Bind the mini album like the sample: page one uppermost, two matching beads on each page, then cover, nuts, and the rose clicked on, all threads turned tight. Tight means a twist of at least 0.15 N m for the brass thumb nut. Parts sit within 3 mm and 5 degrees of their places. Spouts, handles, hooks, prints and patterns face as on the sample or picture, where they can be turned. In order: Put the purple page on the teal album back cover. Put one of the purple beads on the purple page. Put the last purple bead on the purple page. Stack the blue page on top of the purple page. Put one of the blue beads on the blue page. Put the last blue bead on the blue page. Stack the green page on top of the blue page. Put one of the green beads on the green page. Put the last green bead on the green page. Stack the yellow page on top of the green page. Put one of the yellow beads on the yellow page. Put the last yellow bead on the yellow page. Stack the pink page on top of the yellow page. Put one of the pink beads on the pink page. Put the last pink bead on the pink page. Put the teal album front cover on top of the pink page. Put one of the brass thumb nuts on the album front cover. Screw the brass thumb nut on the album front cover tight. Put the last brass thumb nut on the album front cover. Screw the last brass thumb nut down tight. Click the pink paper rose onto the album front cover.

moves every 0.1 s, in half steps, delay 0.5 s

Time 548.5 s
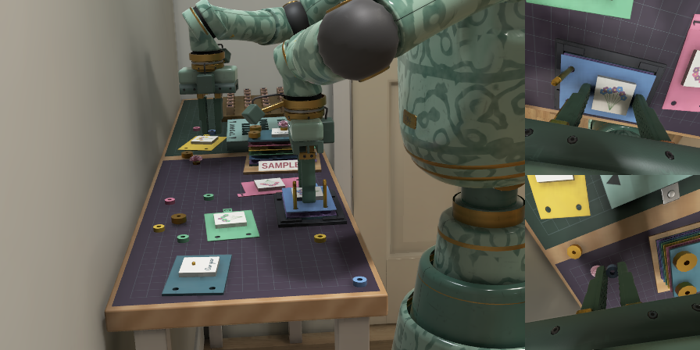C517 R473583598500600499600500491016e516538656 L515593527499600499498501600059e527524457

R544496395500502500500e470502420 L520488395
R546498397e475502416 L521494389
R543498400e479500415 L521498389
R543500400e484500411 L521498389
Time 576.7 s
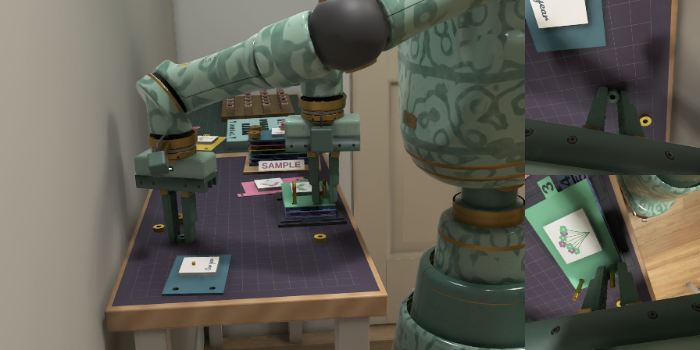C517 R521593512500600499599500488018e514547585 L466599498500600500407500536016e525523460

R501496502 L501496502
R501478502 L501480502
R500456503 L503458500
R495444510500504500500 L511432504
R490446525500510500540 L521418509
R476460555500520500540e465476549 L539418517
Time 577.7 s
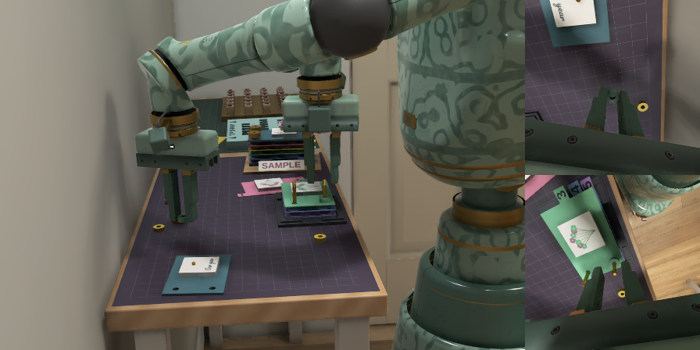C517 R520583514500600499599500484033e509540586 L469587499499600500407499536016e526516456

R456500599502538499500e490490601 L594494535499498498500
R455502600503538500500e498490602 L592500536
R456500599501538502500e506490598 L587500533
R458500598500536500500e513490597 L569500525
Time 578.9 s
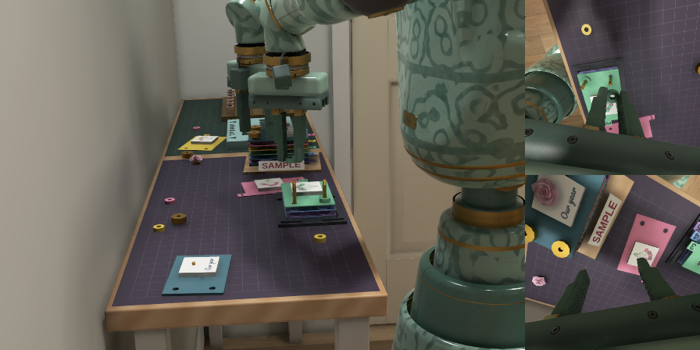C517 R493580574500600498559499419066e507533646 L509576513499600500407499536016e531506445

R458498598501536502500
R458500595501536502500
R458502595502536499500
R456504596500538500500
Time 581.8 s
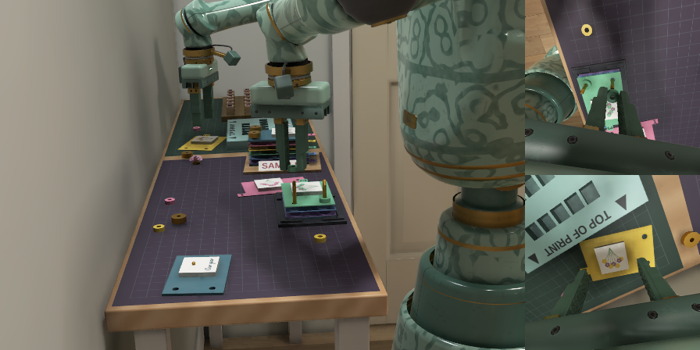C517 R463589638499600499475499403066e527524674 L509581513499600500407500536016e532510445

hold
hold
R502512499 L502512499
R500528500 L502524499
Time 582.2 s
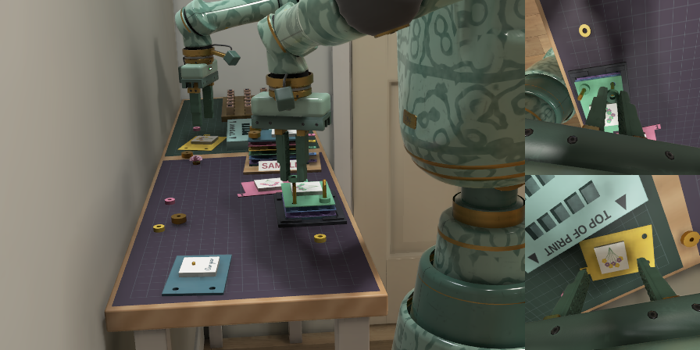C517 R463589638499600499475499403066e527524674 L509584513499600500407499536016e532512446

R500540500 L500530500
R500542500 L500530500
R501536502 L500524500
R502526499 L500518500
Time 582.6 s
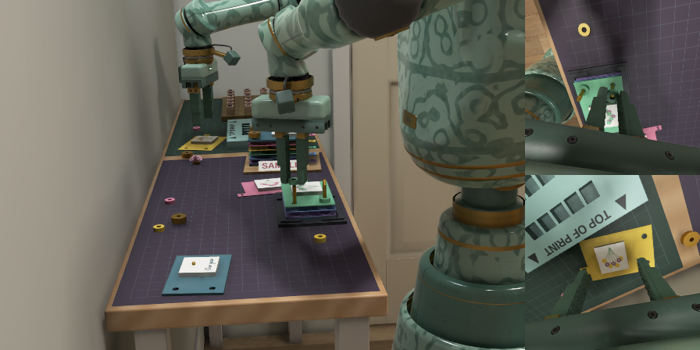C517 R463590638499600499475499403066e527525674 L509585513499600500407499536016e532513446

R502512499 L500508500
hold
hold
R500498500501500502478
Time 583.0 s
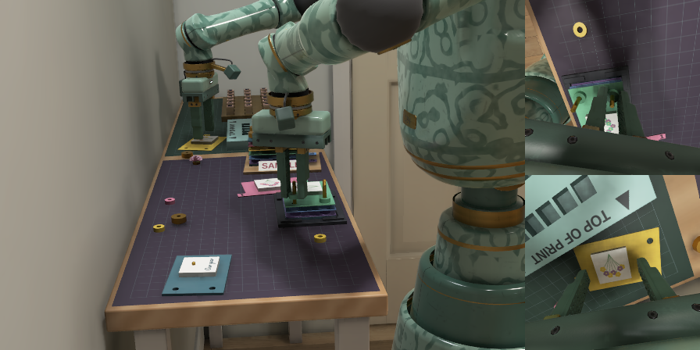C517 R463598638500600499475499403066e527528672 L509591513500600500407500536016e532517447

hold
hold
hold
R501500502500500500496
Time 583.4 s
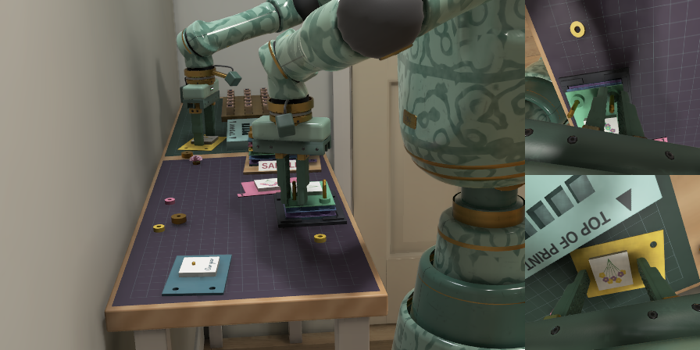C517 R463600638499600499475499403066e527529672 L509592513499600500407499536016e532518447

hold
hold
hold
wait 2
R498500501
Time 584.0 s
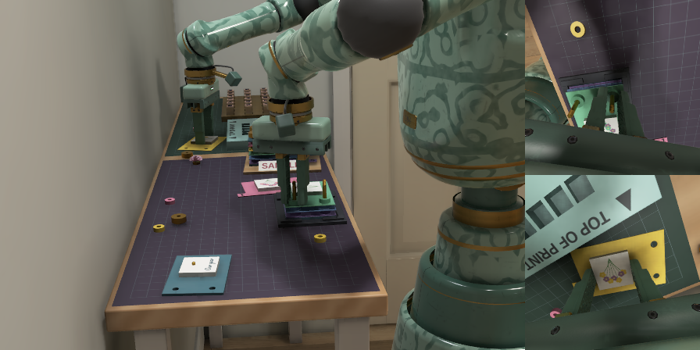C517 R463600638499600499475499403048e527529672 L509592513499600500407499536016e532518447

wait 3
R501478502 L501500502500500500510
R502454499 L502500499500500500509
R505428490500498500500 L502498499
R511416480 L502496499
R521416458499496498500 L501476502
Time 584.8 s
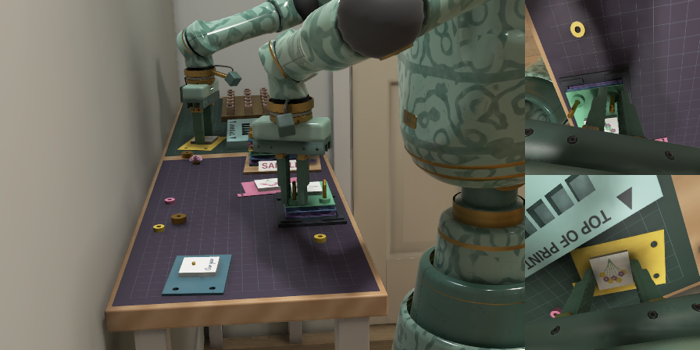C517 R463600638499600499476499403048e527529672 L509592513499600500407499536016e532518447

R531428436499494498500 L498456501500498500500
R540446418499492498500 L492440499500490500500
R543464407500492500500 L480436499502478499504
R545480403502494499500 L458450497503454500500
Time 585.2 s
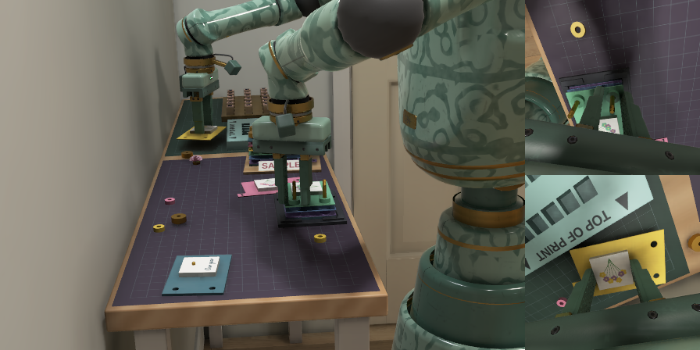C517 R464589637498600500476499403048e527524674 L509592513499600500407499536025e532517447

R545488400500492497500 L434468497504432499500
R547494401499492498500 L421482494506422500500
R548498400499492498500e462520453 L418488494506418500500
R548498400499492498500 L418494494504418502500
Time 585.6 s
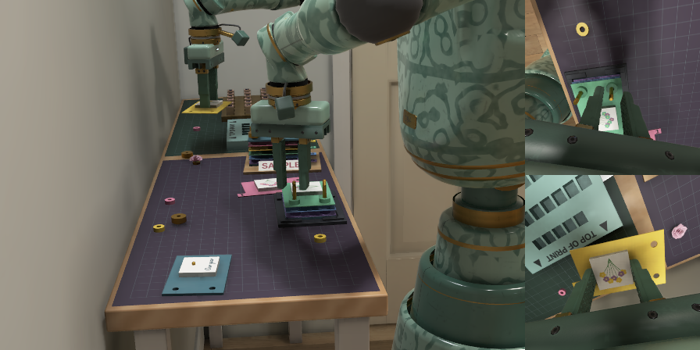C517 R470576623498600499480499402048e524521673 L508583513499600500405499531025e532510446

R548500400500492500500 L418498494504418505500
R547500401500492500500 L420502493504416505500
R547500401499492498500 L421504492504418505500
R547498401497492500500e460512421 L420508493504418505500
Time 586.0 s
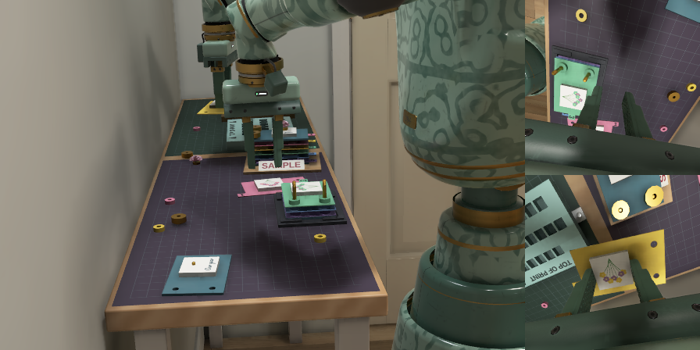C517 R480573603499600500486499401048e516523665 L494577512499600503402499483029e529506448

R547498401498492501500e463512415 L421514494502418506500
R547500401500492500500e467508410 L424528495501420507500
R547500401500492500500e471504403 L431542494501426507500
R545502403497494500500e480506404 L455548494500448506500
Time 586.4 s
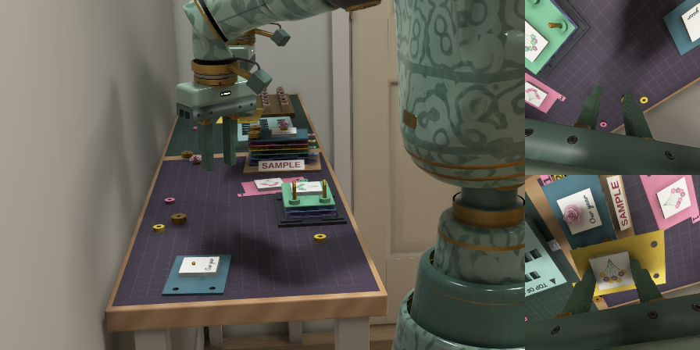C517 R490574582499600500491500400048e506525650 L477576511495600505429500429029e525505455

R547504401497494500500e489508401 L476544497500468503500
R546510404500492500500e497512399 L493528498500486503500
R543516409500492500500e505516405 L500510500
R533524431497494500500
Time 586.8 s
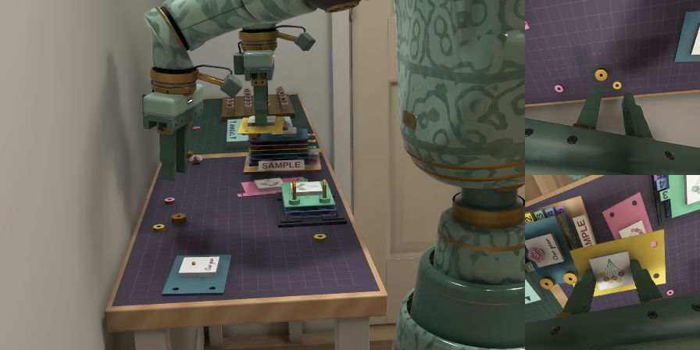C517 R500574561499600500497500400048e499527631 L460580510489599502481500402029e520508465

R521526458497496500500
R510518484
hold
hold
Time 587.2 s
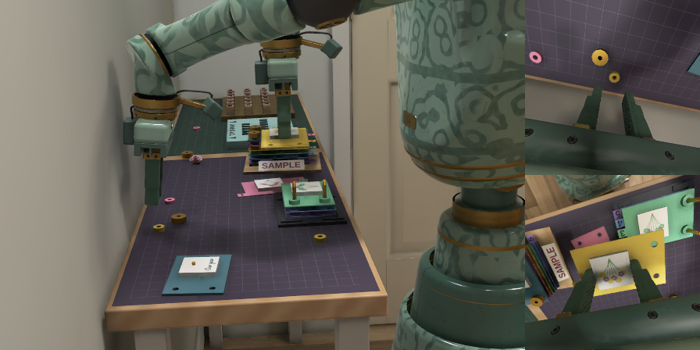C517 R509575541499600500502500400048e498529610 L455588509487599500502500400029e519511468

R500498500
R500500497
R504502486
R507506475
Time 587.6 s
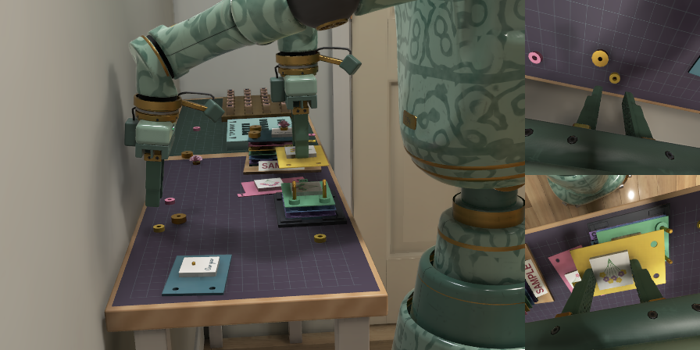C517 R513580533499600499505499400048e500532604 L455588510487599500502500400029e519511468

R509510468
R509514471
R506514482
R502512493
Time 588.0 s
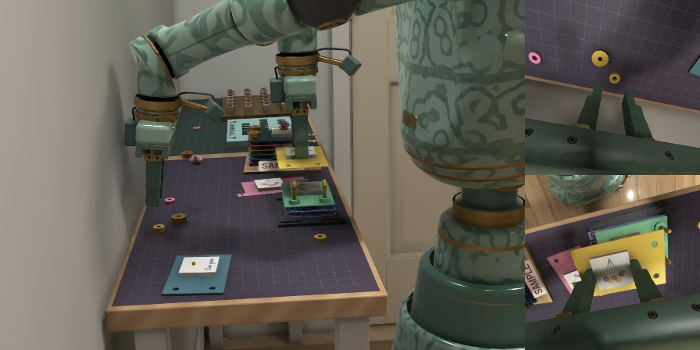C517 R513580531499600499505499400048e500532603 L455588510487599500502500400029e519511468

R500510500
R501510502e507514502
R501508502
R500502500
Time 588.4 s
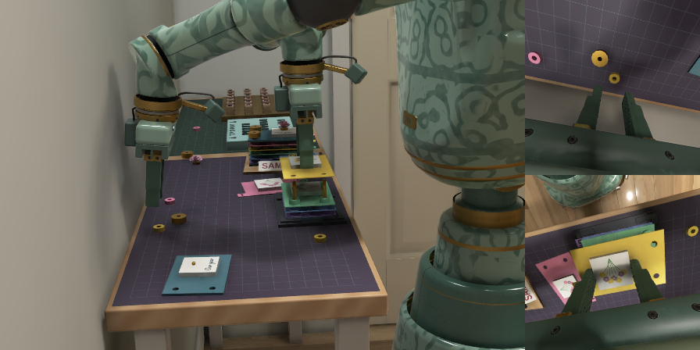C517 R515583526499600500505500400048e502534598 L455588510487599500502500400029e519511468

hold
hold
R501514502 L502516499
R501530502 L502532499499500498500
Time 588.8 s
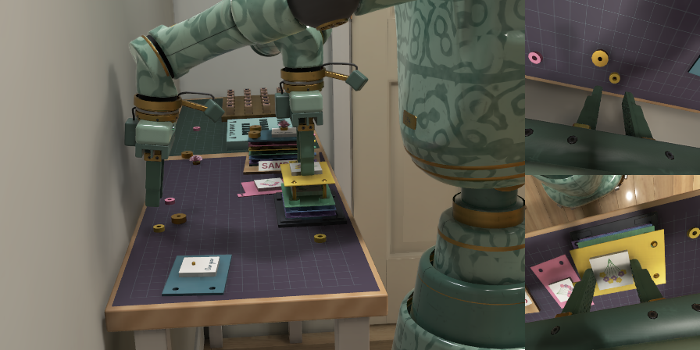C517 R515585526499600499505499400048e503536598 L455588510487599500502500400029e519511468

R500532500 L502540499
R500522500 L501536502
R503512500 L500532500e499514511
L501526502
L500514500
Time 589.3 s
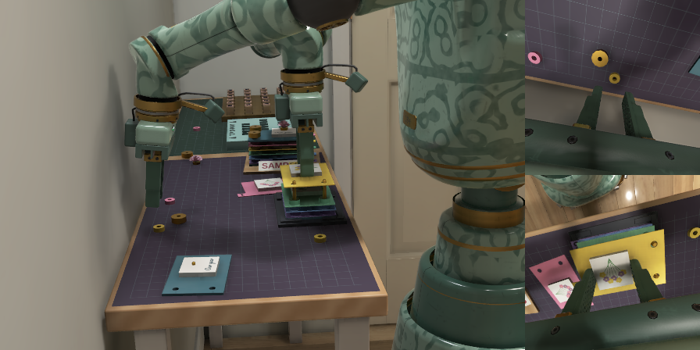C517 R515587526499600499505499400048e504538598 L456590509487599500502500400029e519513469

R500502500
hold
L500500500500500500484
L500500500
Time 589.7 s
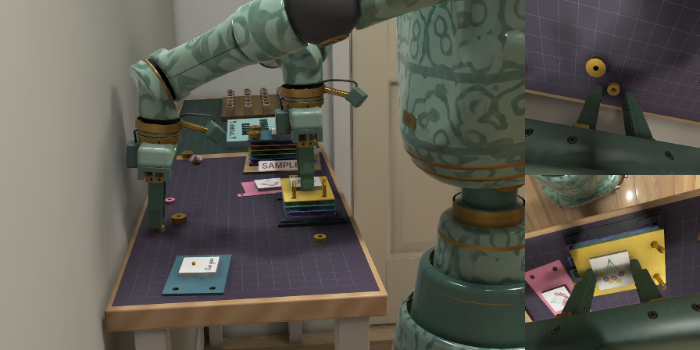C517 R515591526499600499505499400048e505540598 L455598509487599500502500400029e519517472

hold
hold
L500500500500498500495
hold
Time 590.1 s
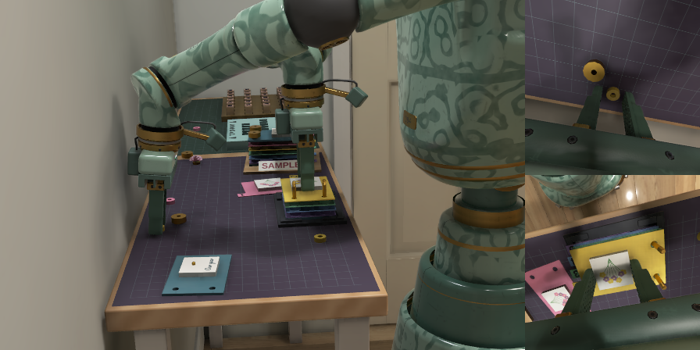C517 R515591526499600499505499400048e505540598 L455599510487599500502500400028e519518472

hold
R501502502500500500511
hold
hold
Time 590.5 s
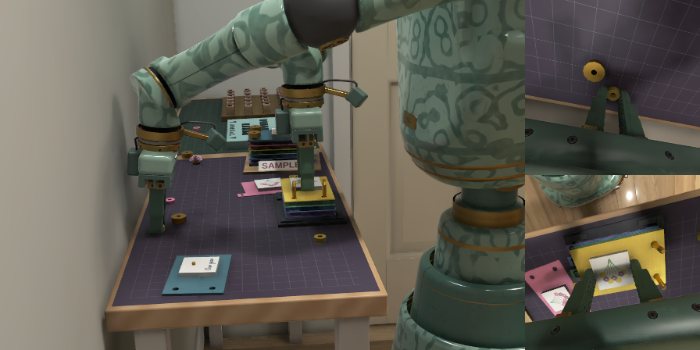C517 R515591526499600499505499400048e505540598 L455599510487599500502500400016e519518472

hold
hold
hold
R500496500 L500496500
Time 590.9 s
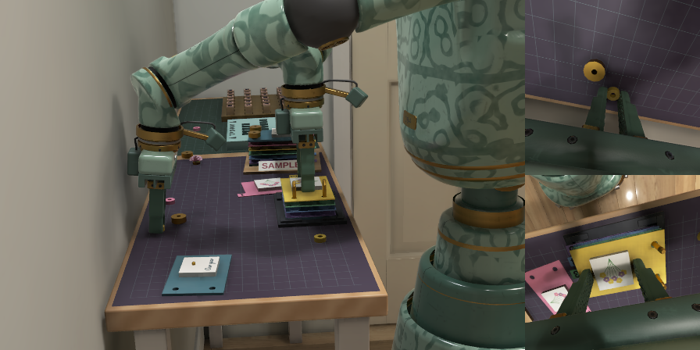C517 R515591526499600499505499400059e505540598 L455599510487599500502500400016e519518472

R500478500 L503478500
R500458503 L506454500
R493450519e483470517 L521432503
R484456543500500500470e480474541 L539422506
R474470570e481482570 L565432507
R465486591e488492590 L584450509
R459494599e497496600 L597468508
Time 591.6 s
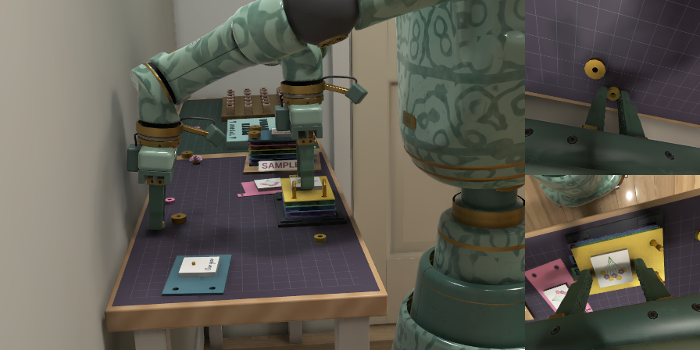C517 R515587526499600499505499400059e503537598 L456595509487599500502500400016e519515470

R460498601e505496604 L604482507
R460498601e513496600 L607494508
R462500599e520496599 L604500507
R460500601e526494597 L604502507
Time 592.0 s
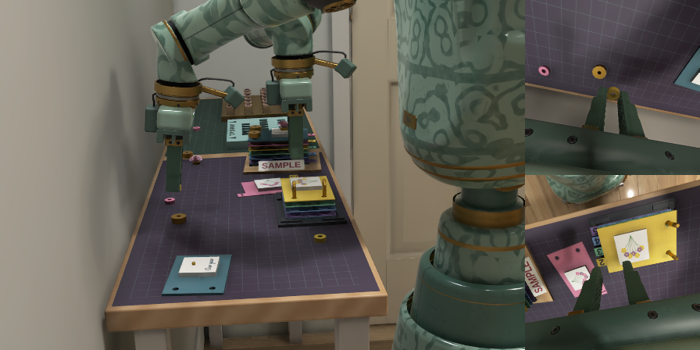C517 R509580539499600499505499400029e500533612 L468581510486599499502500400016e522503460

R460500601e532492592 L600500508
R460500601e536492588 L579500506
R460500601 L556500504
R460500601 L531502502
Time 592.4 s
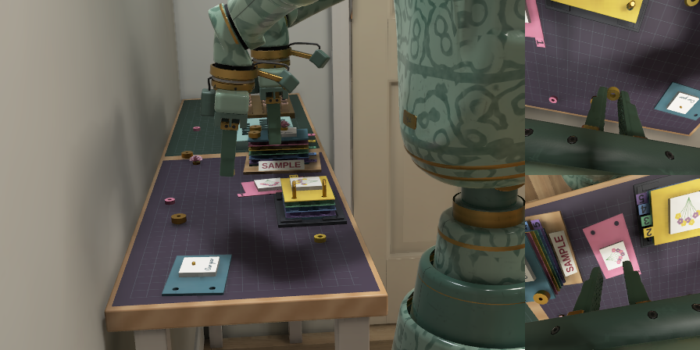C517 R501580560499600499505499400029e502533633 L489579511486599499502500400016e527498451

R459500599 L511500501500500500500
R459500599
R460500598
R460500601
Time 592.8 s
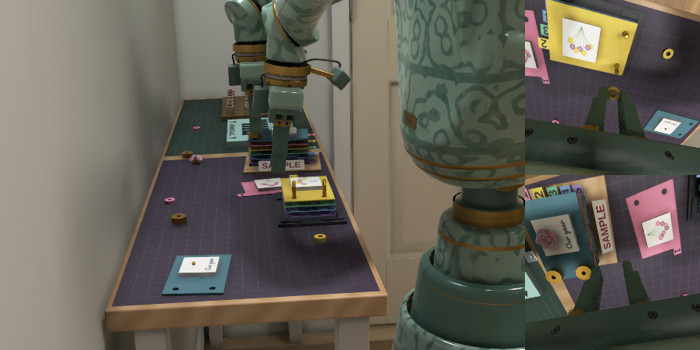C517 R492580581499600499505499400029e510531653 L506579512487599500502500400016e529496448

R462498599
R460498598
R459498599 L500500500
R460500601
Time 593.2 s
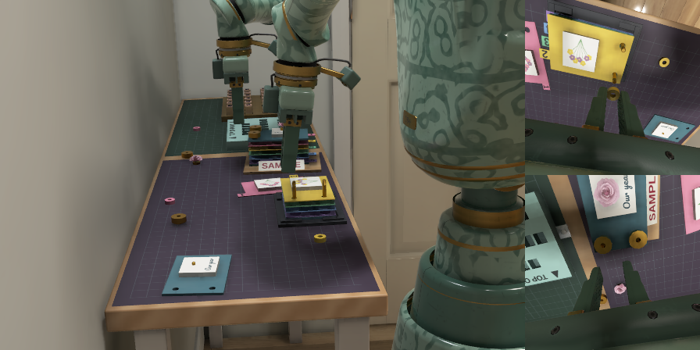C517 R483580602499600499505499400029e519527667 L507579513487599500502500400016e530496448

R462500599
R460500601
R460502598
R460504598
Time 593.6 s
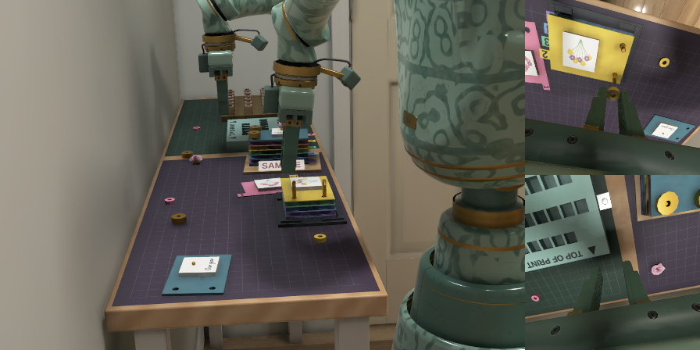C517 R474580623500600499505499400029e527522675 L507579513487599500502500400016e530496448

R461510595
R462518594
R466528585
R475536559
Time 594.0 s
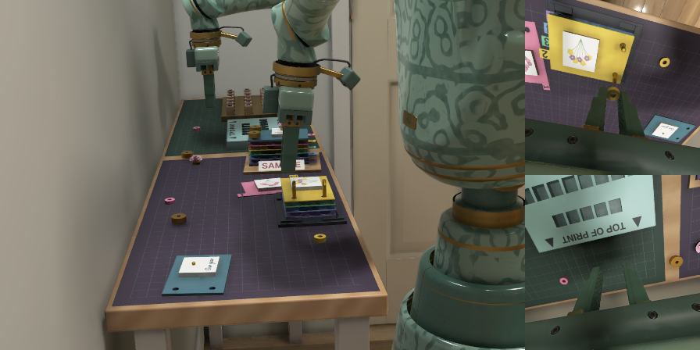C517 R465580644500600499505499400029e530520678 L507579513487599500502500400016e530496448

R487536530
R495524510
hold
hold
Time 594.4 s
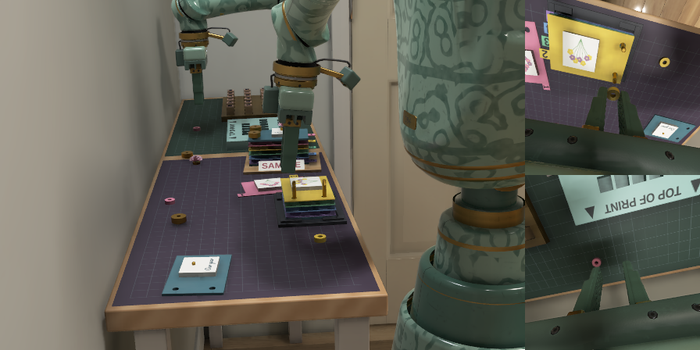C517 R457584664500600498505498400029e529521677 L507579513487599500502500400016e530496448

hold
hold
hold
hold
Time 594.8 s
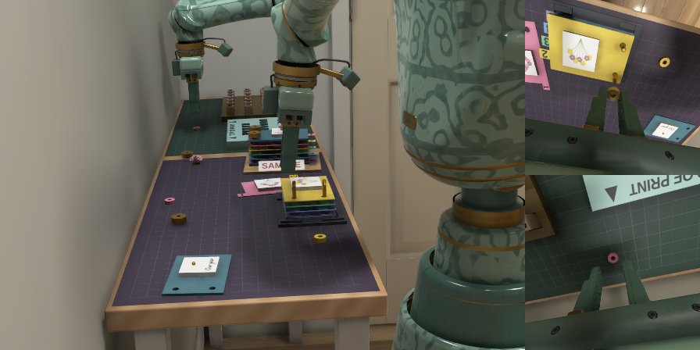C517 R456590668500600499505499400029e528523675 L507579513487599500502500400016e530496448

R502498499
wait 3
L506508500
L511518501
L511518501
L506514500
L503512500
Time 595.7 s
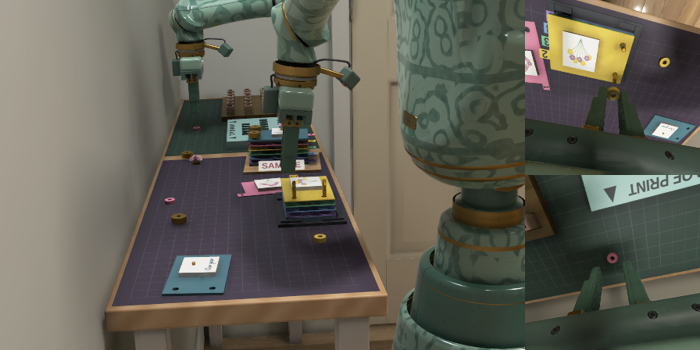C517 R456589668499600499505499400029e528523675 L507579513487599500502500400016e530496448

L500512500
hold
hold
hold
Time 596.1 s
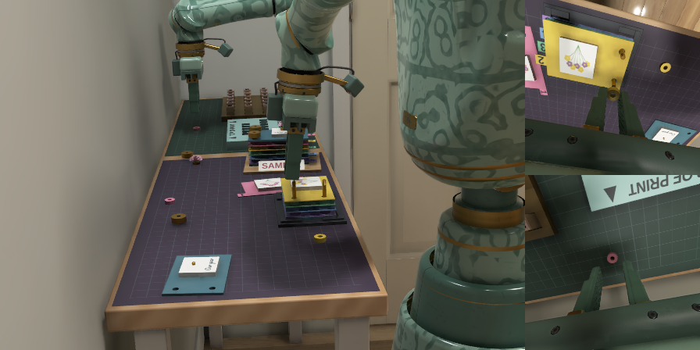C517 R456589668499600499505499400029e528523675 L508583513487599500502500400016e529499448

L500514500
L500528500
L502530499
L502520499
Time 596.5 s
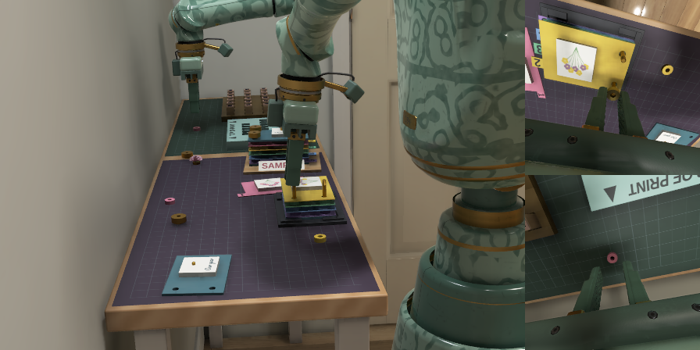C517 R456589668499600499505499400029e528523675 L508584513487599500502500400016e529500448

L503510500
L501504502
hold
hold
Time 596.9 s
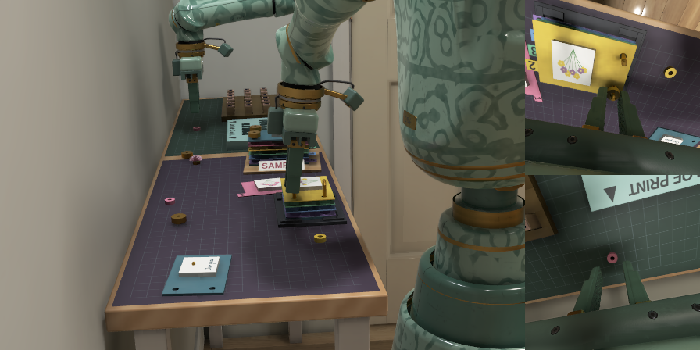C517 R456590668499600499505499400029e528523675 L508589513487599500502500400016e529503449

L500500500500500500510
L500500500500500500509
hold
hold
L500486500
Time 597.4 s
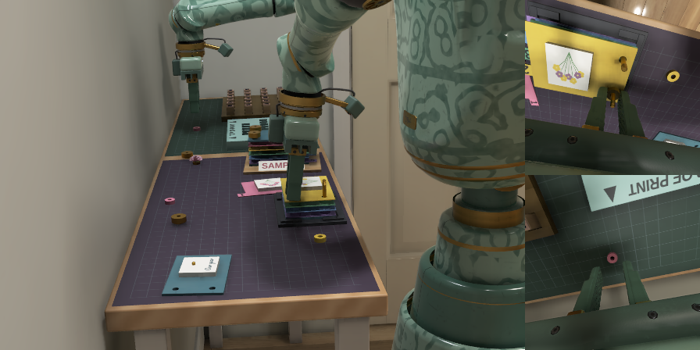C517 R456589668499600499505499400029e528523675 L508590513487599500502500400016e529504449

L500466500
L505448493
L510438481500500497500
L520446456501500492504
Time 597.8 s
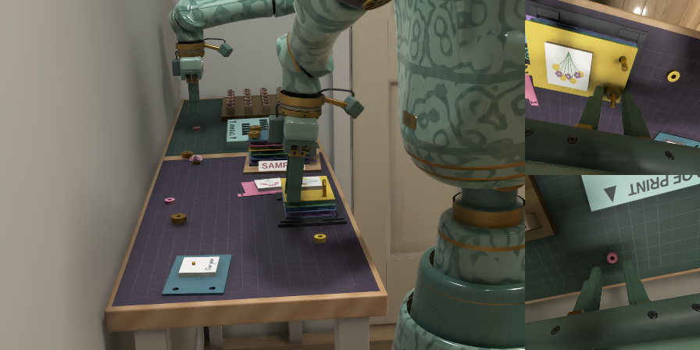C517 R456589668499600499505499400029e528523675 L508590513487599500502500400025e529504449

L531468428501500486500
L536504416501500486500
L535540422499500487500
L527556445499502490500
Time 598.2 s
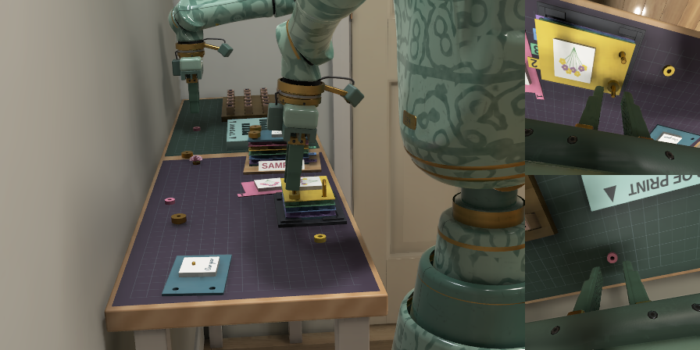C517 R456590668499600499505499400029e528523675 L509583512487599500502500400025e531497446

L515554471
L505538490499500498500
hold
hold
